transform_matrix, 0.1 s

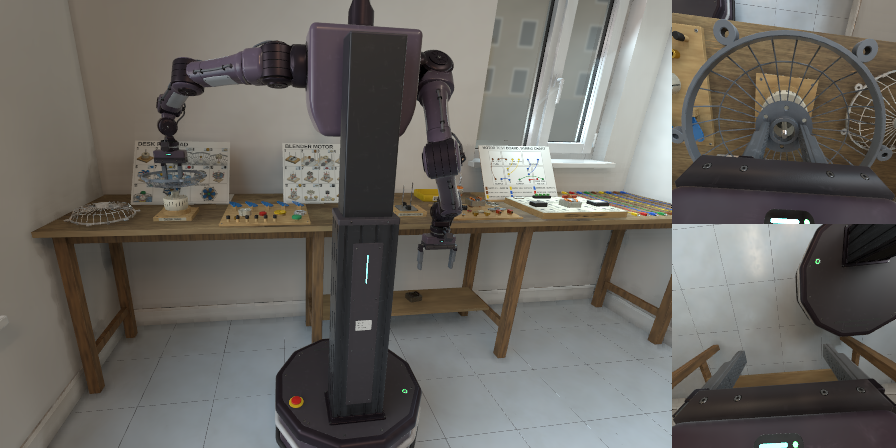R 119 -336 642, 0 0 -100, 0 100 0, 110. L 442 640 893, 0 0 -100, -3 100 0, 41. Base. Camera -989 223 1184, 94 -15 -31, -15 -99 3
right matrix: -1.000 0.000 -0.002 0.119 0.000 1.000 -0.001 -0.336 0.002 -0.001 -1.000 0.642; gripper: 0.110
left matrix: -1.000 -0.027 0.001 0.442 -0.027 1.000 0.000 0.640 -0.001 0.000 -1.000 0.893; gripper: 0.041
base: 0.000 0.000 0.000

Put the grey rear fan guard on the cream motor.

right matrix: -1.000 0.000 -0.002 0.118 0.000 1.000 0.001 -0.336 0.002 0.001 -1.000 0.642
left matrix: -1.000 -0.027 0.004 0.443 -0.027 1.000 0.000 0.639 -0.004 0.000 -1.000 0.880; gripper: 0.032
